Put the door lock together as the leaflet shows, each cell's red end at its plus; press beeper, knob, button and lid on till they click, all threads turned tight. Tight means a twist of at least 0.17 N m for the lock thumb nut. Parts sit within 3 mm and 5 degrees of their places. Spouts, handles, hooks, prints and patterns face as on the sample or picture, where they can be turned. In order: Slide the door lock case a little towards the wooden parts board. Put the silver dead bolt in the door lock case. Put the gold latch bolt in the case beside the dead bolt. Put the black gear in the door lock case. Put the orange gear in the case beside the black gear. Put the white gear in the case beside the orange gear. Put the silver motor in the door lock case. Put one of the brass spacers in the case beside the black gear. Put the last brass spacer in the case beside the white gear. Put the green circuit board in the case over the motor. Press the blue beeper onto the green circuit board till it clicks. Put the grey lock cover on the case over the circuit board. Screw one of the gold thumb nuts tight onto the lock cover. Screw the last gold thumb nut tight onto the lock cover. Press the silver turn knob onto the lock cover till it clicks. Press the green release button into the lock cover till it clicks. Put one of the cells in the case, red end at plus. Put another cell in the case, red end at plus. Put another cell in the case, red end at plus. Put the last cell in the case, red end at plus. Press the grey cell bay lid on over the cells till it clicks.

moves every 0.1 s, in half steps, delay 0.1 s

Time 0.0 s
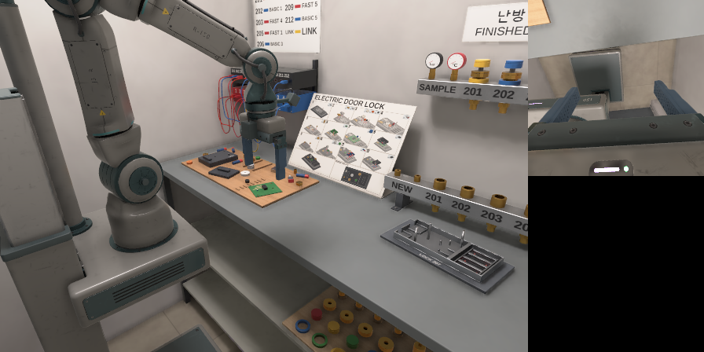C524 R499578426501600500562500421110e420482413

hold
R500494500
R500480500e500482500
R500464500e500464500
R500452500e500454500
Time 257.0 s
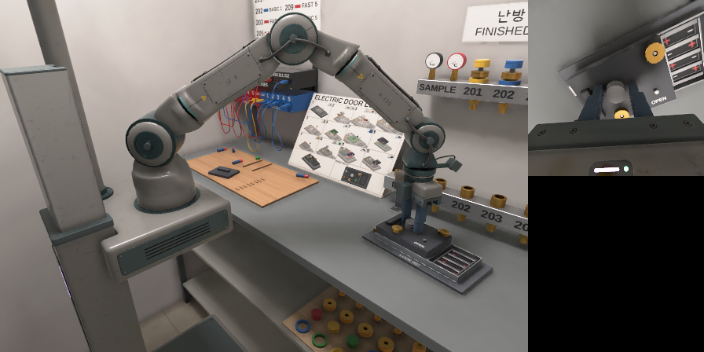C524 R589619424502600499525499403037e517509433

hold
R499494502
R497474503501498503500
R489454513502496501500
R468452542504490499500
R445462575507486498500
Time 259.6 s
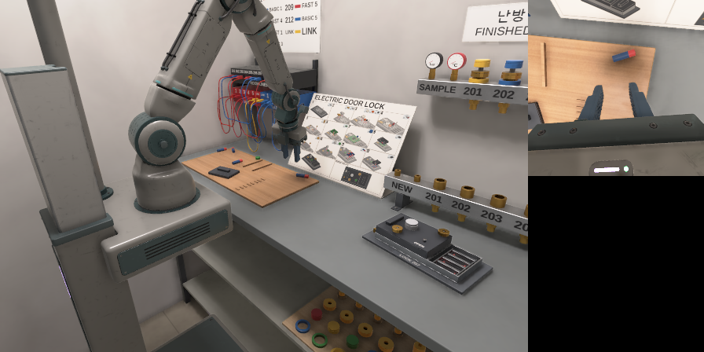C524 R518608527509595528581509442037e480481469

R436510595507482492500
R436510597507482492500
R436512597507484492500
R438514596507484492500
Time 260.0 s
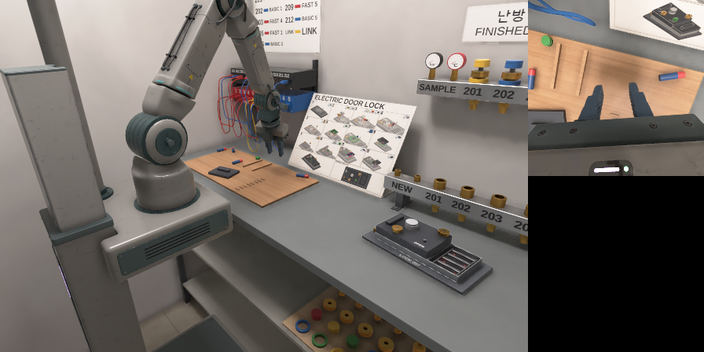C524 R504610547511594534588507452037e473484482

R440516596505484491500
R440520596505484491500
R443526593505486491500
R452530585506488494500
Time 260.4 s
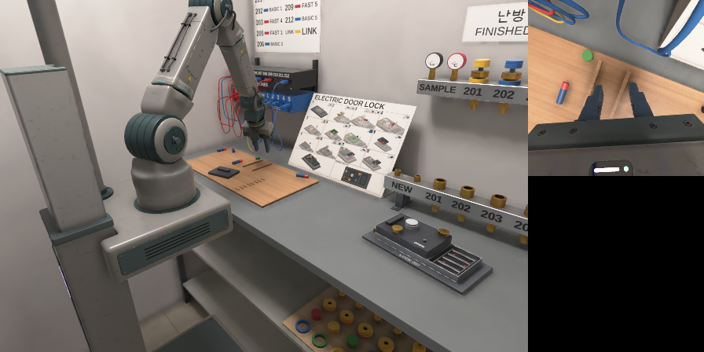C524 R493613565512592538592504462037e466489493

R469530564504492495500
R486528538503494497500
R495516515
R501504504
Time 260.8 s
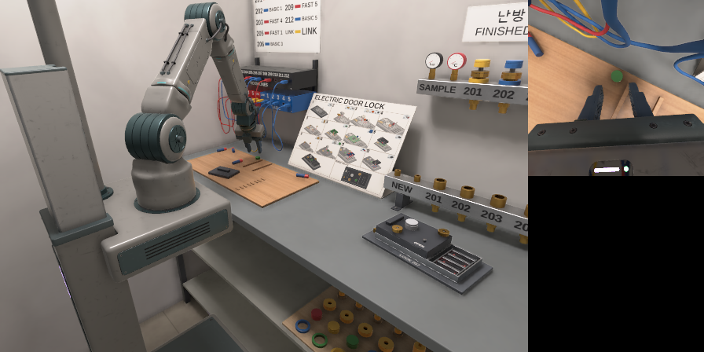C524 R485620579513590541595501468037e461497504

hold
hold
R507508504500502500497
R512518510
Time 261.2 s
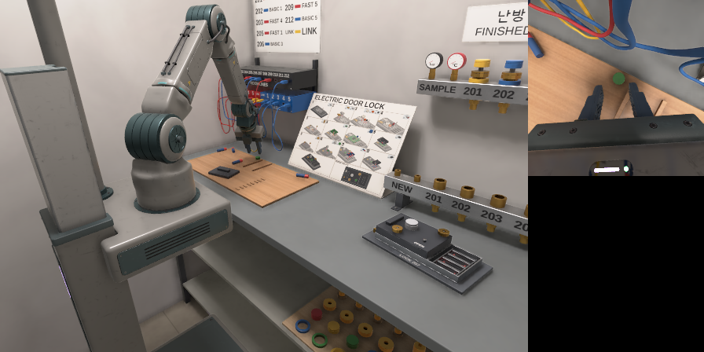C524 R486621580513590542595501468035e461498505

R512530516
R509534518
R505530512
R502518507
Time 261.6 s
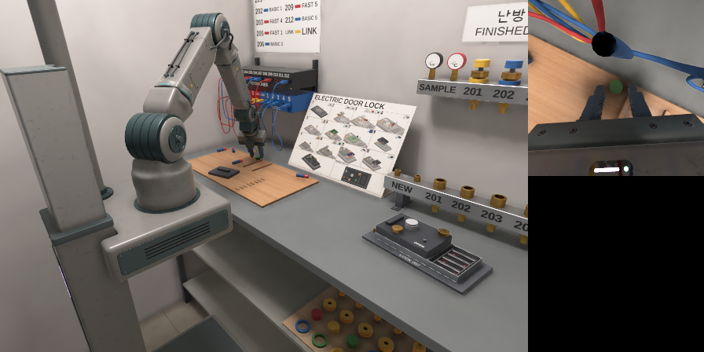C524 R488627583513590541595501468034e463503508

R501512504
hold
hold
R502504501500500500500
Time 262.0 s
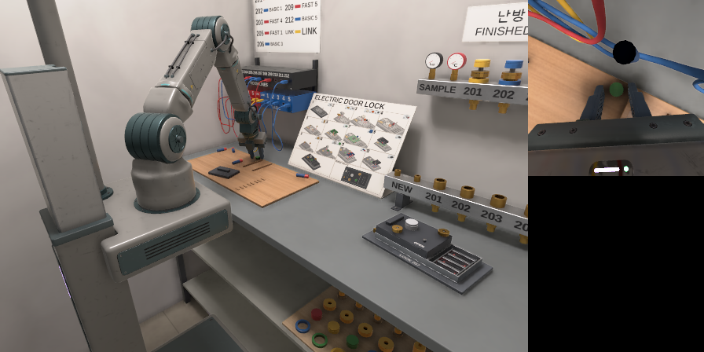C524 R488628584513590541595501468034e463505509

R502502501
hold
hold
R500502500500500500477
hold
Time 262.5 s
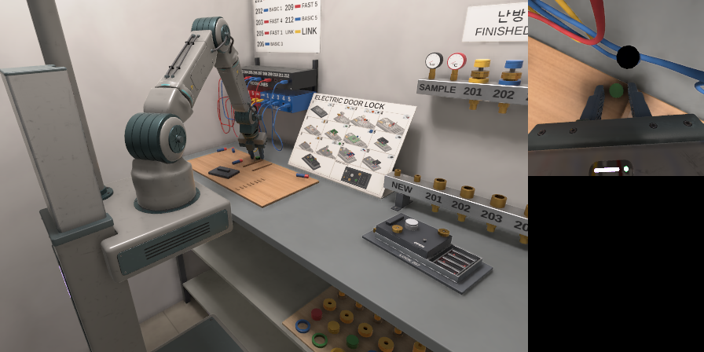C524 R488628584514590541595500468034e463505510

hold
hold
R501498498
R499484489
R502464475499504502500
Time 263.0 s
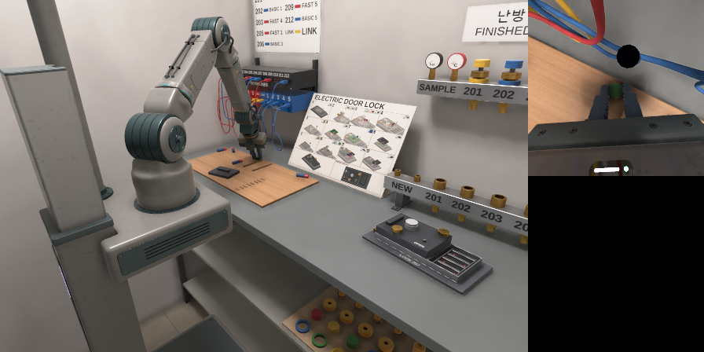C524 R488628584514590541595500468019e463505510

R514452448497510503500
R532452420494516505500
R545460405494522505500
R550468403494524505500
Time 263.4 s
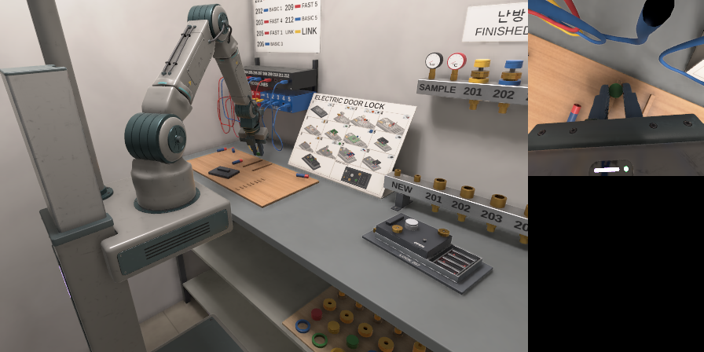C524 R491620573515591539592501462019e463496502

R554476404494526506500
R556480402494526506500
R557484401492526506500
R555486400489526507500
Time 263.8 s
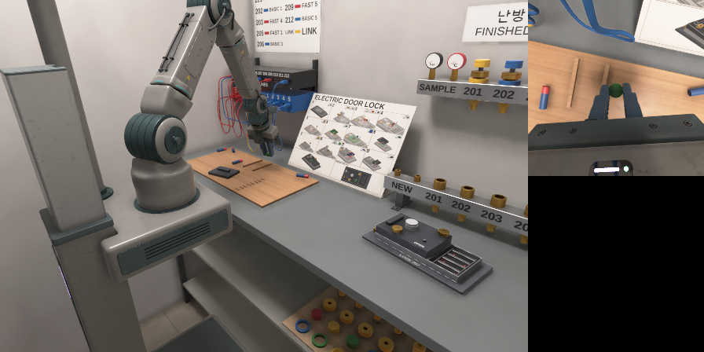C524 R504614550518593531582503443019e468486488

R556488402489528509500
R557488401489528509500
R557488401489528509500
R556490402489528509500
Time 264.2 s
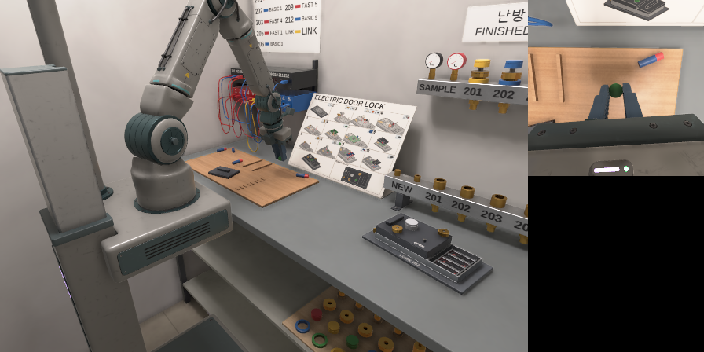C524 R515611529517596521569503428019e472482479

R558492403489528507500
R558492403491528508500
R558492403492528506500
R558494405494526506500
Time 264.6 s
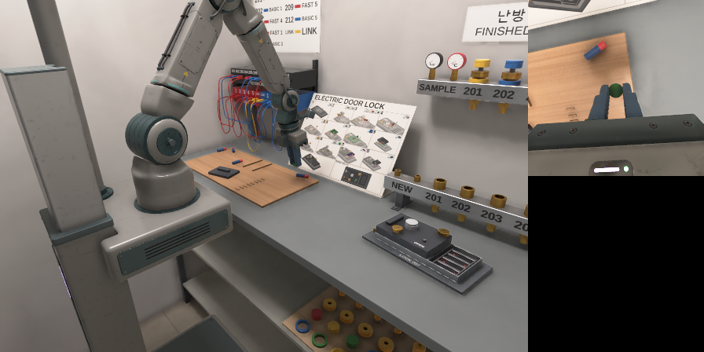C524 R527609509514598511553502415019e476480472

R558494405494526505500
R559494406497528503500
R559496406497528501500
R559496408498528499500
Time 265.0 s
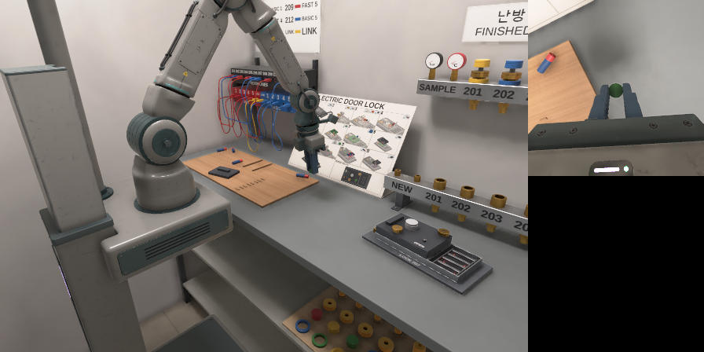C524 R540608488513599505535500406019e482481465

R561496408499528497500
R561496408499528496500
R561498406498528493500
R561498406499528489500
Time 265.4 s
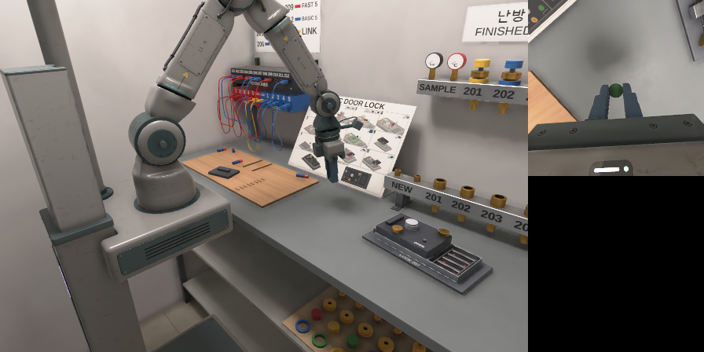C524 R552607469515599502515499401019e488482459

R563500409500526487500
R563500407498526487500
R563500407498528487500
R563500407499528485500
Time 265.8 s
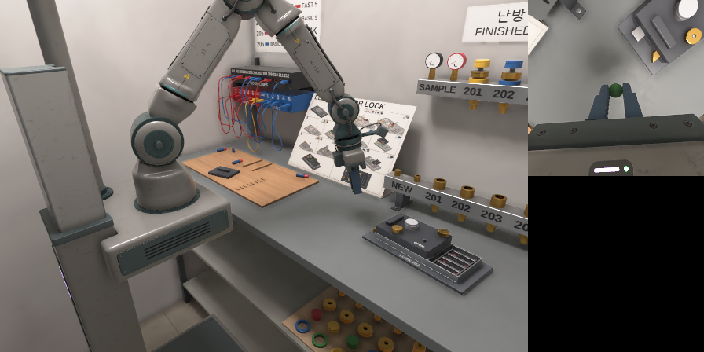C524 R566607449523597497495498400019e494485453

R563502407497528482500
R563504407497526484500
R563506409497526484500
R561508406497526484500
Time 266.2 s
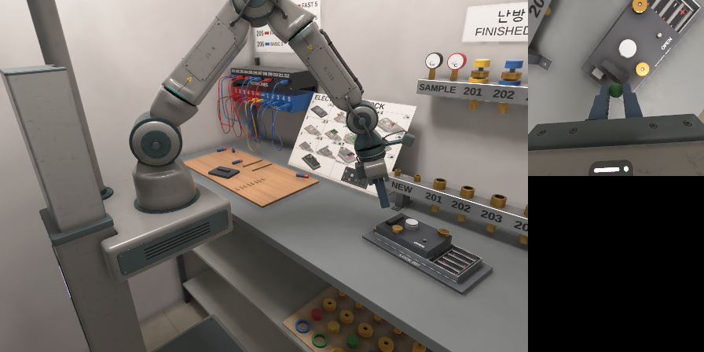C524 R577608431532594491478498403019e499489449

R558514409498526487500
R553522420499524489500
R533530450500516494500
R513532479
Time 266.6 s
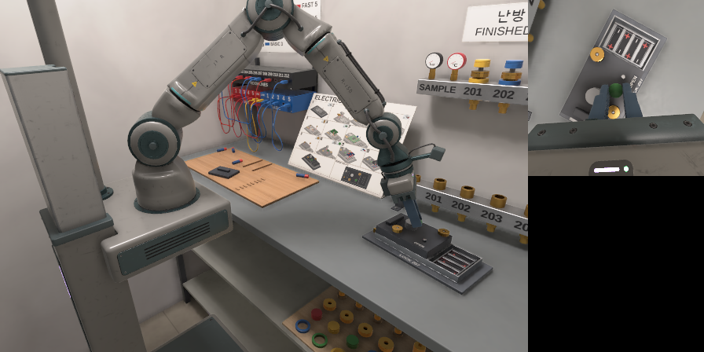C524 R590612411538591483458500409019e509498443

R503520497499500497500
hold
hold
hold
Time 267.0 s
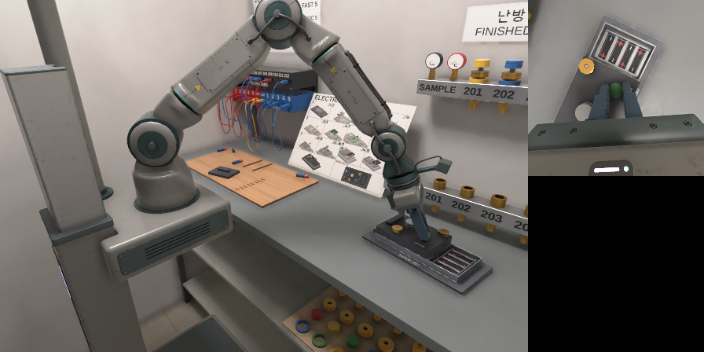C524 R591615410539590482457500410019e510500442

hold
hold
R501502498502500501500
R501504498
R501508498
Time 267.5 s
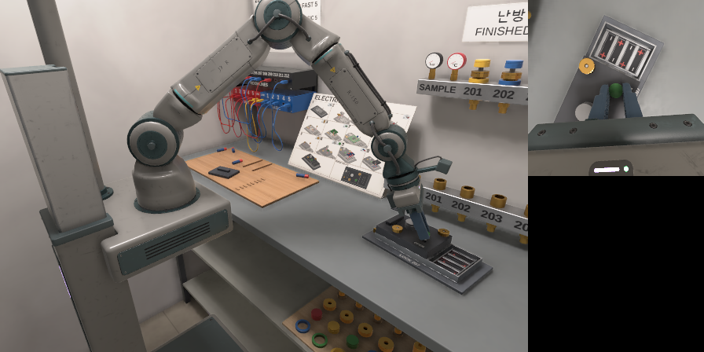C524 R591616409539591482457501409019e511500441

R500510500
R500510500
R500510500
R498514499
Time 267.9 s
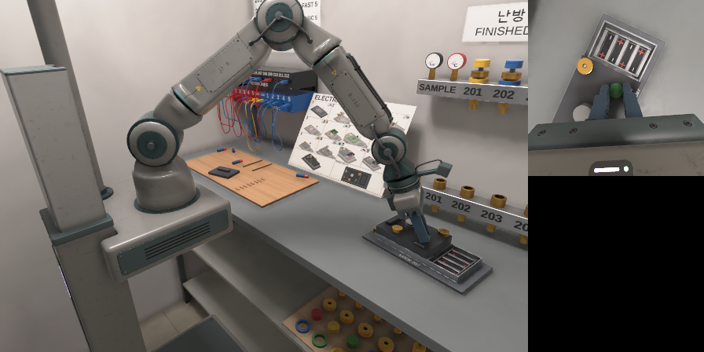C524 R591618409539590482457501409019e511501441

R500514500
R500514500502498501500
R500520500
R500524500
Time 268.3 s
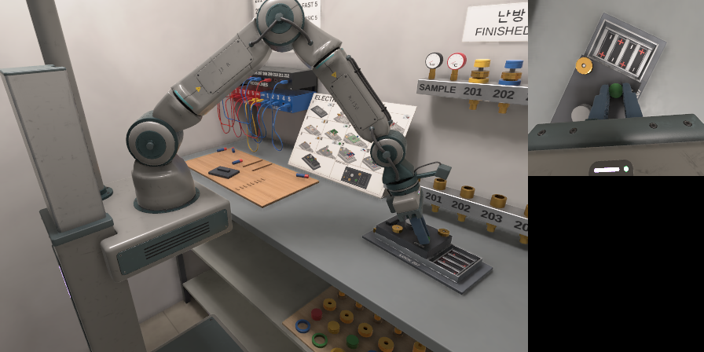C524 R591618409540590483458502409019e512501439

R500528500
R500532500
R501536498
R503542499
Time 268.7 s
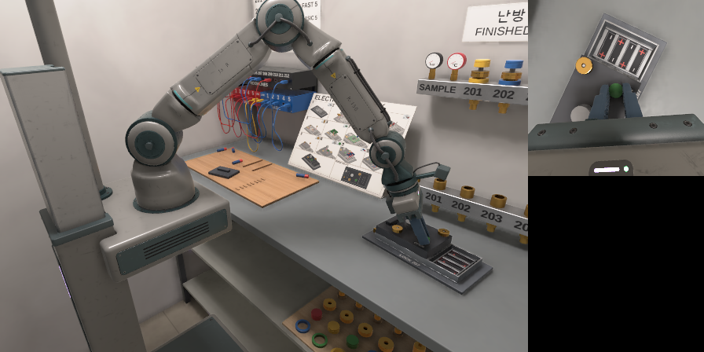C524 R591619409541590483458502409019e512501439

R503546499
R504504499499500502500
R502506501501500504500
hold
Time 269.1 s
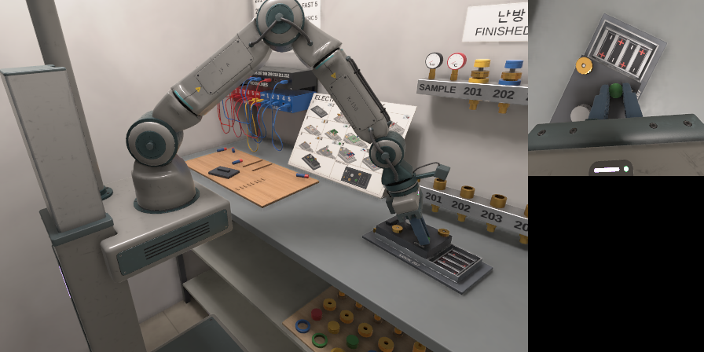C524 R591619409540590483458501409019e512501440

hold
hold
hold
R498504499
R498502499501502503500
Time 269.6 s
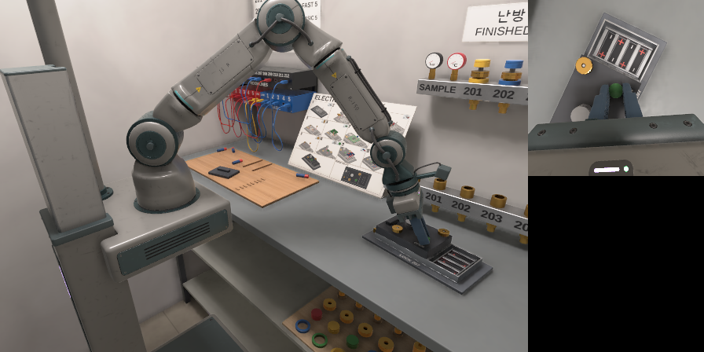C524 R591619409540590483458501409019e512501440

hold
hold
R498502499500500500511
hold
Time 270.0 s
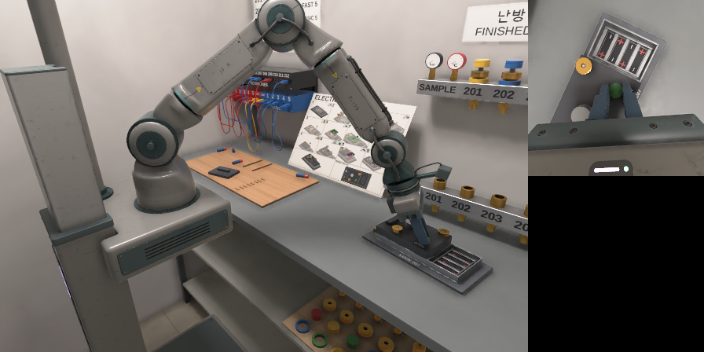C524 R592618409540590483458501409025e512501440

hold
hold
R500498500
R499480502
R494458511501500503500
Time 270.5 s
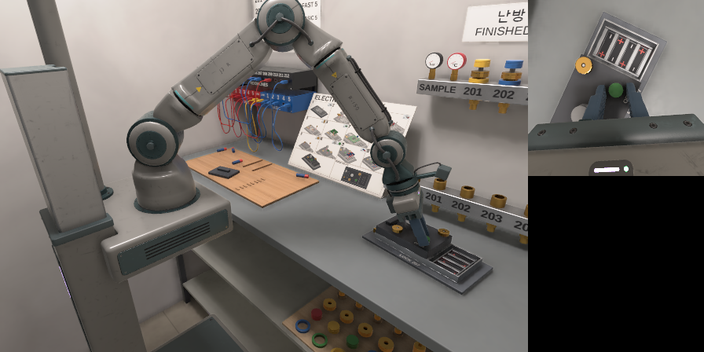C524 R591618409539590483458501409030e511500440

R478450543503500505500
R461458576504500508500
R452472598503500509500
R449484601503500509500
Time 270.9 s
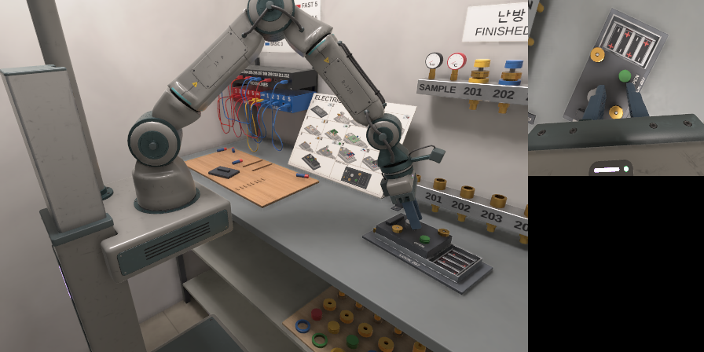C524 R586609420536592485458502409030e503493450

R448490603503500509500
R448494603505502510500
R448496605505502512500
R448500603505500512500
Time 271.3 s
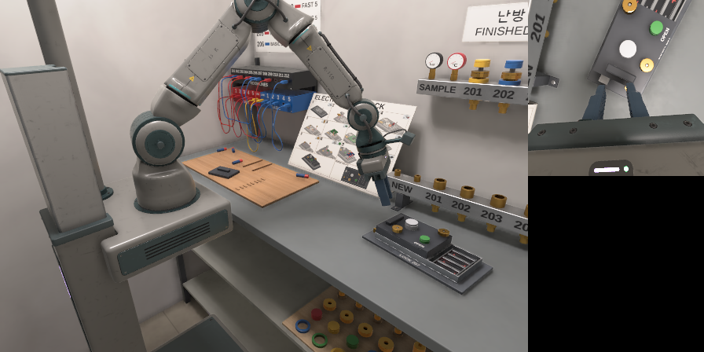C524 R575607442529595488457502410030e495489464

R448502603505500510500
R448502603505500510500
R448502603505500510500
R448504603503500509500
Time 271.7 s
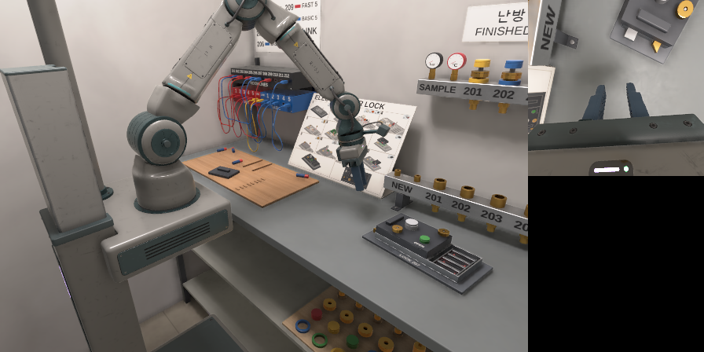C524 R564607464522597491457501410030e488488474

R448508603505500510500
R448510603505500512500
R448510603505500512500
R448510603505500510500
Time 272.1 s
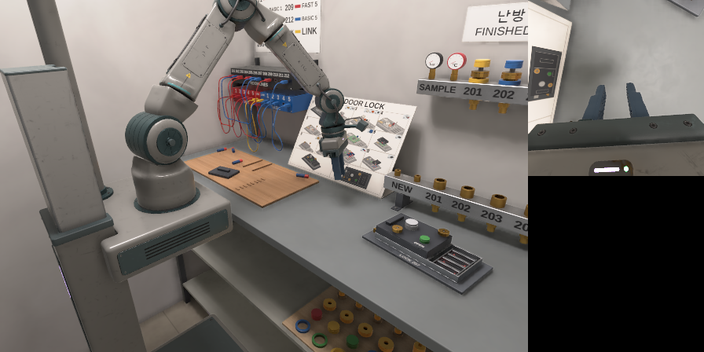C524 R554609484515599494457501410030e483489481

R448514603505502510500
R449516601505502510500
R450520604503500509500
R449524601503500509500
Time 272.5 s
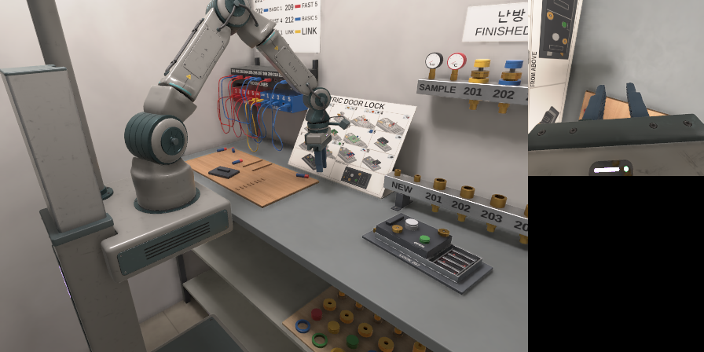C524 R542612508507600497456501410030e477493491

R451530596505500510500
R458536587506500508500
R470536560505500506500
R483534534
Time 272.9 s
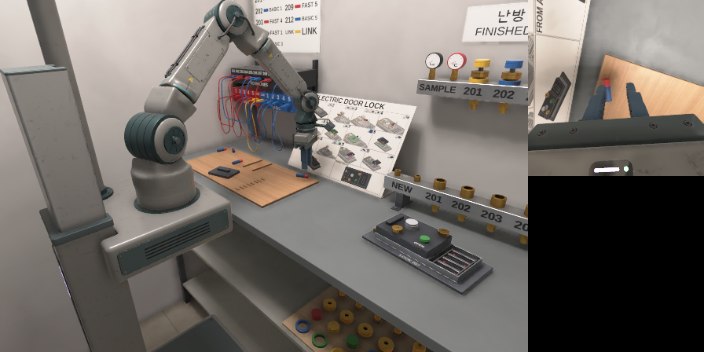C524 R533619528501600500456500410030e476500499

R494520511
R499506504
hold
hold
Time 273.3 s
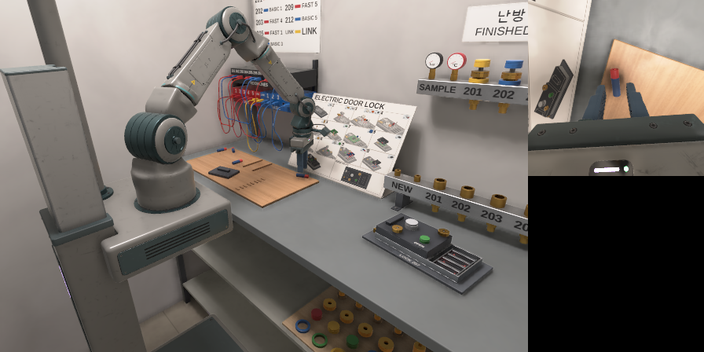C524 R531622530500600501456501410030e476501500

R503518499500500500492
R503534499
R502534501
R502522501
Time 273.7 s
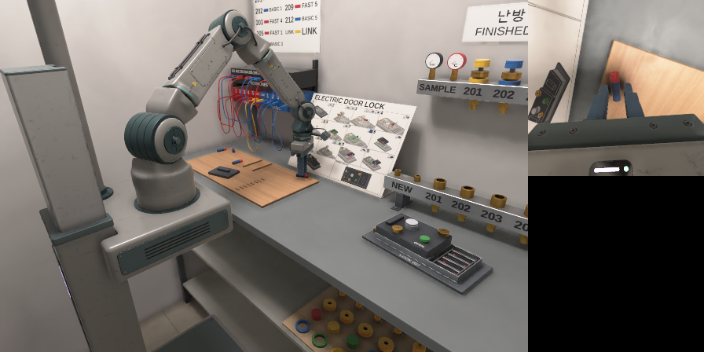C524 R531627530500600501456501410022e477503501

R500512500
R500504500
hold
hold
R500500500500500500488
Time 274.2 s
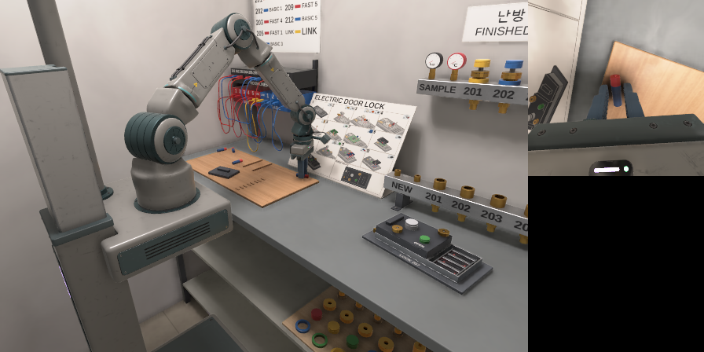C524 R531629530500600501456501410022e479505502

R500500500
hold
hold
R502488494500498500500
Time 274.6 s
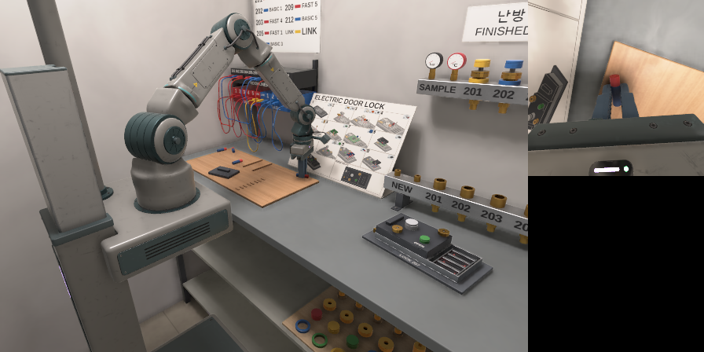C524 R531629530500600501456501410012e479505502

R508470488500494500497
R521456467503480499500
R542450436503462497497
R556454411501448496500e531456434
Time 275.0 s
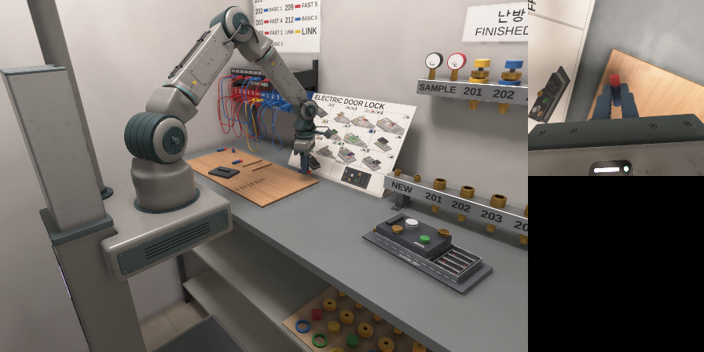C524 R536621523501600502470502405012e480499495

R563462402502442494500e538464428
R563470400502440494500e541470423
R564474399500438494500
R564478397501438492500
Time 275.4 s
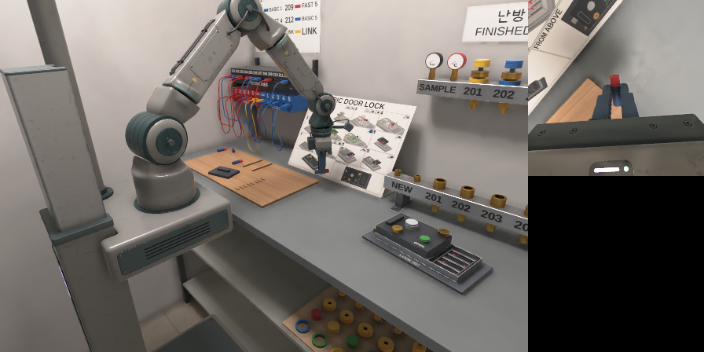C524 R549614502505600504513503401012e488492479

R564480399501438492500
R564482397499438491500
R564486397499438491500
R566488399499438491500
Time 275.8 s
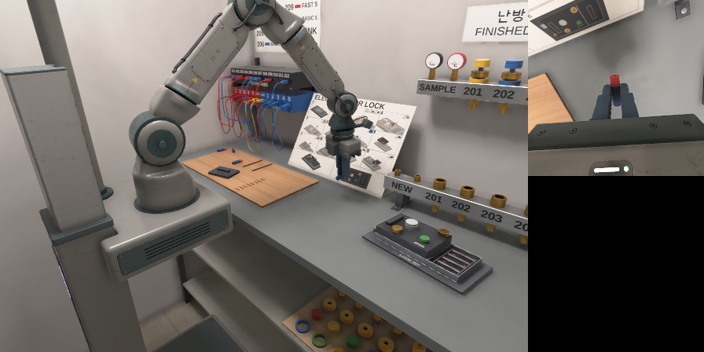C524 R563610480509599507555501416012e497490461

R566488397497438491500
R564490397497438489500
R564492399497438489500
R566492397495438488500
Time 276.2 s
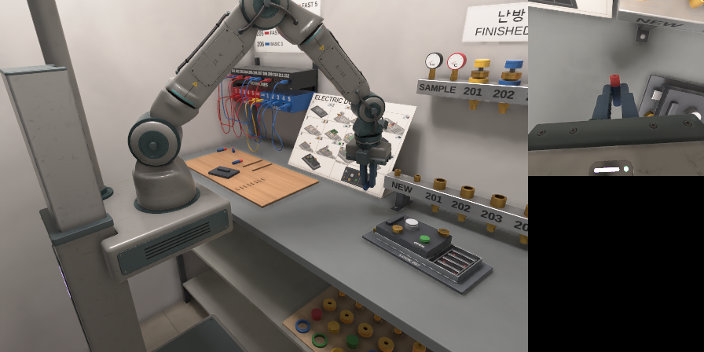C524 R576608458513599510585494448012e503492443

R566494397494438487500
R566498397494438487500
R566500397494438487500
R566502397494438487500
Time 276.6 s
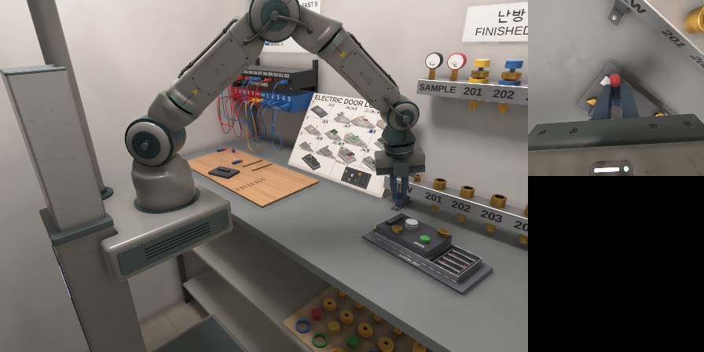C524 R590607436517598512598484491012e509498425

R566504397494440486500
R566508397492440485500
R566514399492440485500
R558530411492446487500
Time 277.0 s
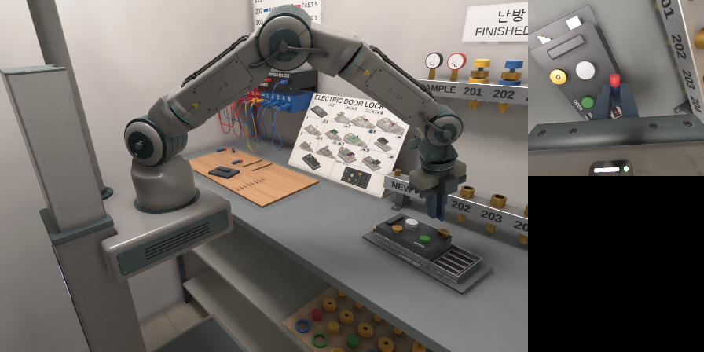C524 R604609415521597514591475535012e514511408

R546552429493456489500
R529562455496472492500
R514558481497488495500
R503538497
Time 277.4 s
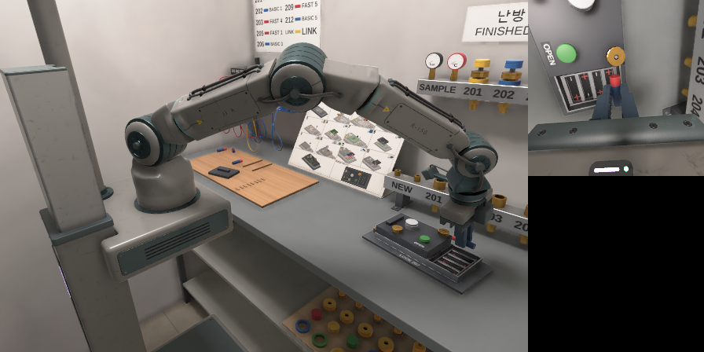C524 R611620403523596516579472554012e518526400

hold
hold
R500500500
hold
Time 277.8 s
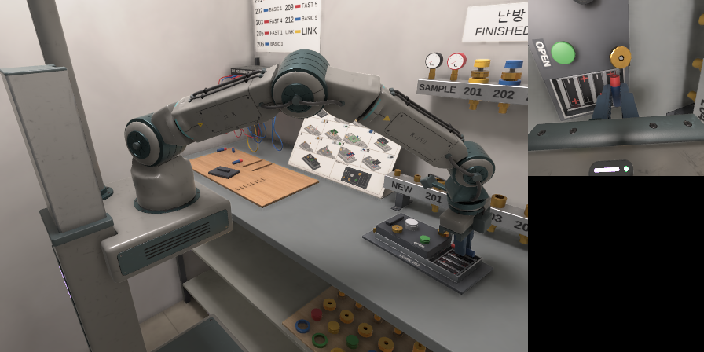C524 R611622404523596515579472554012e518527400

hold
R501502498502500501500
R501504498
R500510500
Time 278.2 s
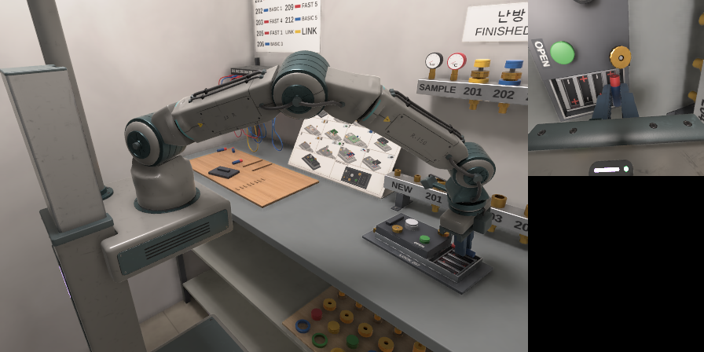C524 R611623403523596516579472554012e519528400

R499512502
R498512499
R499510497
hold
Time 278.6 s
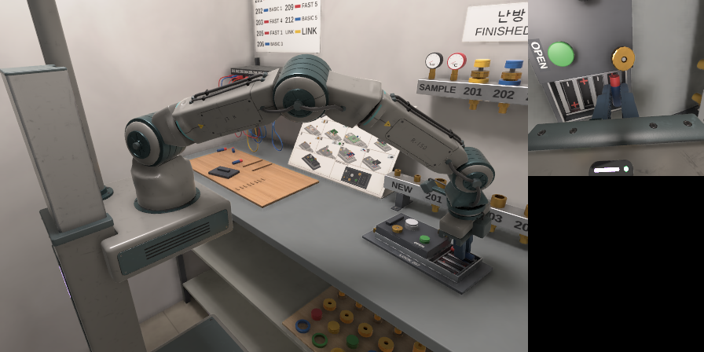C524 R611625403523596516579472554012e519529400

R500502500
hold
hold
R500500500500500500504
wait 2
